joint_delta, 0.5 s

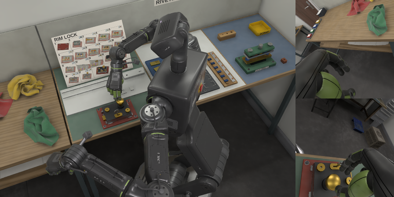R joints 68 42 -79 115 95 -62 -37, 346 -47 951, 0 0 -100, -24 97 -1, 30, tips 15 24 125, 24 70 126, 7 70 126, -10 40 66, -21 39 59. L joints 87 119 -74 123 95 -63 6, 300 484 1101, 0 -1 -100, -100 0 0, 36, tips 15 -21 125, 24 -72 126, 6 -72 126, -10 -40 66, -22 -39 60. Torso joints 469. Base. Camera -233 861 2169, 27 -59 -76, -92 -39 -2

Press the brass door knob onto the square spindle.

R541498519520532474535501t500500500i500500500m500500500r500501499l501500500 L500500499500500501500501i500500500m500500500r500500500l500500500 B500500500
